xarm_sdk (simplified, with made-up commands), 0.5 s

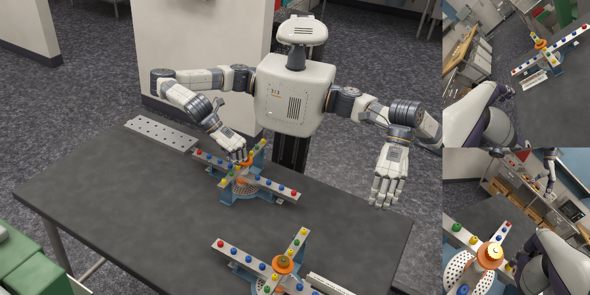R 526 -41 136, 2 18 -98, 8 98 18, 0, tips 21 44 81, 17 47 124, 6 44 74, -10 40 66, -22 39 60. L 556 383 213, 0 0 -100, -100 0 0, 96, tips 15 12 123, 21 -106 124, 4 -106 125, -13 -107 122, -28 -104 102. Base. Camera 1465 308 971, -73 -32 -61, -41 91 2
right.set_servo_cartesian([525.6, -41.3, 136.5, 169.6, 0.4, 175.3])
right.set_gripper_position(0)
right.move_thumb(20.9, 43.9, 80.6)
right.move_index(17.3, 46.9, 124.2)
right.move_middle(5.7, 43.5, 74.2)
right.move_ring(-9.8, 40.5, 66.4)
right.move_little(-21.9, 38.9, 59.7)
left.set_servo_cartesian([556.3, 383.2, 213.2, -179.9, 0.0, -90.0])
left.set_gripper_position(850)
left.move_thumb(15.1, 12.0, 123.1)
left.move_index(21.1, -105.7, 124.2)
left.move_middle(4.0, -106.2, 125.3)
left.move_ring(-12.5, -106.9, 121.5)
left.move_little(-28.1, -104.4, 102.2)
base.move(0.0, 0.0, 0.0)

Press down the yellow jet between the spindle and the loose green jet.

right.set_servo_cartesian([528.6, -45.6, 100.7, 170.1, 0.2, 175.3])
right.move_thumb(20.8, 44.1, 80.6)
right.move_index(17.3, 48.3, 124.4)
right.move_ring(-9.8, 40.2, 66.7)
right.move_little(-21.9, 39.1, 60.0)
left.set_servo_cartesian([557.3, 383.0, 212.1, -180.0, 0.0, -90.0])
